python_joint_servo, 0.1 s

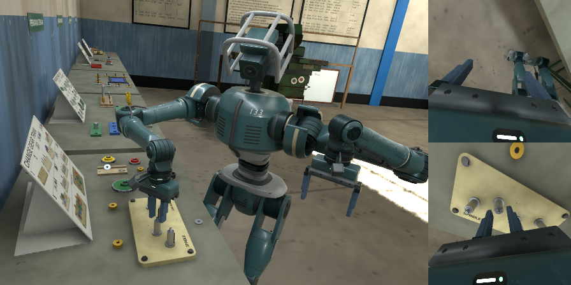R joints 84 19 -87 88 -96 91 65, 476 -40 78, 1 0 -100, 7 -100 0, 30. L joints 147 95 -121 132 -75 112 -139, 272 372 208, -1 0 -100, 0 -100 0, 110. Torso joints 400. Base. Camera 1049 494 607, -79 -50 -34, -56 82 10
right.servo_j([1.457, 0.337, -1.511, 1.542, -1.684, 1.587, 1.133])
right.gripper.move(0.030)
left.servo_j([2.559, 1.661, -2.112, 2.303, -1.312, 1.956, -2.423])
left.gripper.move(0.110)
torso.move(0.400)
base.move(0.000, 0.000, 0.000)

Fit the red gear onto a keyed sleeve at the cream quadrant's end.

right.servo_j([1.483, 0.417, -1.471, 1.648, -1.645, 1.645, 1.140])
right.gripper.move(0.052)
left.servo_j([2.557, 1.662, -2.114, 2.307, -1.314, 1.954, -2.422])
torso.move(0.402)
